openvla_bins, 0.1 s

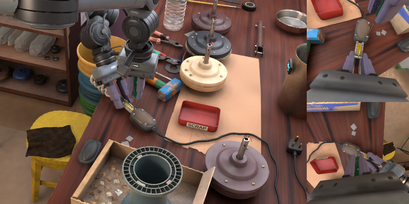R -48 -25 1032, -9 74 66, -98 -20 9, 13. L -88 0 1135, 37 91 18, -73 41 -55, 25. Camera 782, 9 -74 -66

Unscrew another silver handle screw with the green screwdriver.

129 128 128 124 159 156 1 128 128 128 128 128 128 1
